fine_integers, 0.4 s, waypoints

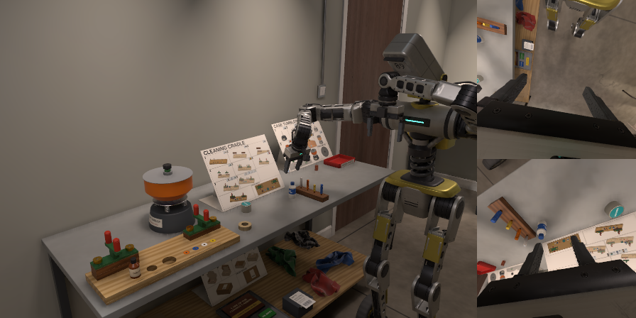R 368 -417 186, -11 -38 -92, 98 -21 -3, 55. L 276 -37 391, 0 0 -100, 0 100 0, 110. Base. Camera 1617 653 773, -62 -72 -31, -75 66 -3
36760,-41664,18625,22206,18131,-4824,5528,27646,-3725,39123,31,-31404,46,11000,0,0,0

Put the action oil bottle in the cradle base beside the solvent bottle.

28850,-47744,10971,23357,21002,-63,5528,27632,-3736,39127,31,-31408,42,11000,-5,-1,1
